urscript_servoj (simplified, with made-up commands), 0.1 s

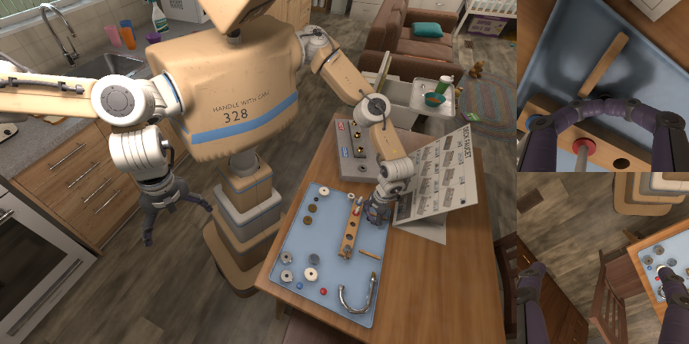R joints 150 49 -129 128 -76 34 70, 296 -338 1163, 0 0 -100, 0 100 0, 126, tips 0 -74 146, 0 74 147. L joints 65 15 -112 33 -54 8 -88, 450 308 762, 0 0 -100, 92 -39 0, 0, tips 0 8 130, 0 -4 130. Torso joints 596. Base. Camera 633 -340 1663, -55 36 -76, 57 82 -2
right: servoj([2.6236, 0.8565, -2.2533, 2.2286, -1.3337, 0.6000, 1.2137])
right: rq_move(0)
right: set_thumb([0.000, -0.074, 0.146])
right: set_index([0.000, 0.074, 0.147])
left: servoj([1.1430, 0.2544, -1.9497, 0.5694, -0.9489, 0.1462, -1.5291])
left: rq_move(255)
left: set_thumb([0.000, 0.008, 0.130])
left: set_index([0.000, -0.004, 0.130])
set_torso([0.596])
set_base([0.000, 0.000, 0.0000])

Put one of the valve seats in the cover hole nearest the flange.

left: servoj([1.1558, 0.2758, -1.9342, 0.6151, -0.9609, 0.1228, -1.5194])
left: rq_move(245)
left: set_thumb([0.000, 0.016, 0.130])
left: set_index([0.000, -0.013, 0.130])
set_base([0.000, 0.000, 0.0002])
